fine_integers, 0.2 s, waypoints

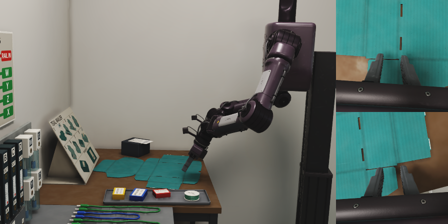R 449 -233 59, 49 7 -87, 0 -100 -8, 29. L 444 78 59, 49 0 -87, 1 -100 0, 30. Base. Camera 204 1823 589, 18 -97 -16, -98 -19 3
44916,-23251,5892,-29677,255,-7761,2916,44401,7793,5874,-30387,-71,-7871,3004,0,0,0

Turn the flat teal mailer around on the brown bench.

49268,-24657,5560,-30075,144,-7469,1621,48155,11448,5606,-30549,-90,-7449,1638,7,-3,-3
